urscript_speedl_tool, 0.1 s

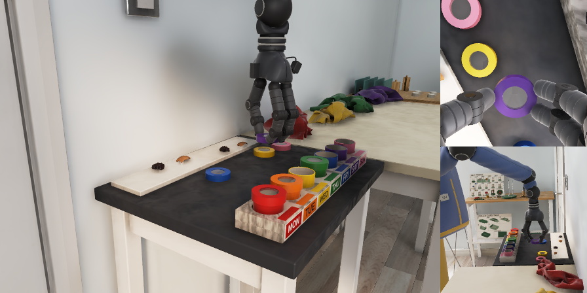R 110 196 801, 0 100 0, 48 0 -88, 43, tips 0 -33 176, 15 32 178, -15 32 178. Camera 274, 0 28 96, 100 -1 0

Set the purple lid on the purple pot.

speedl(in_tool([0.147, 0.163, -0.025, 0.00, 0.01, -0.18]), a=5)
rq_move(208)
set_thumb([0.000, 0.000, 0.000])
set_index([0.000, 0.000, 0.000])
set_middle([0.000, 0.000, 0.000])
